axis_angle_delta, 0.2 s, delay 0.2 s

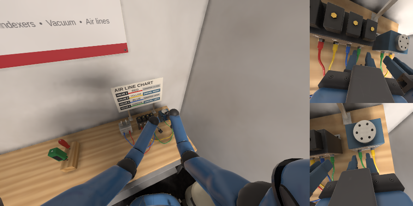R 701 -158 976, 48 12 -87, 30 -95 3, 28. L 666 -46 977, 56 -5 -83, 28 -93 25, 28. Base. Camera 115 -6 1747, 72 -6 -69, -8 -100 0

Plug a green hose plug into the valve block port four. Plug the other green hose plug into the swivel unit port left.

right position: -6.2 -3.9 5.5; rotation: 0.97 0.24 -0.02 1.6; gripper: 5.0
left position: -7.4 0.0 5.5; rotation: 0.93 0.36 -0.03 10.6; gripper: 5.0
base: 0.0 0.0 0.0
